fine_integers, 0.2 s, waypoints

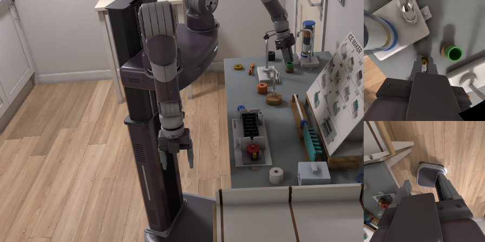R 175 -392 121, 0 0 -100, -94 -35 0, 74. L 329 582 27, 25 -9 -96, -31 -95 1, 16. Base. Camera 694 -1330 993, -38 74 -55, 91 39 -11
17482,-39202,12121,25749,-17951,0,7429,32943,58220,2651,30261,-4745,4034,1622,0,0,0

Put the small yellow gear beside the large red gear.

17489,-39185,12130,25722,-17893,188,7429,32451,57462,5402,30353,-4680,3971,0,-5,-12,0
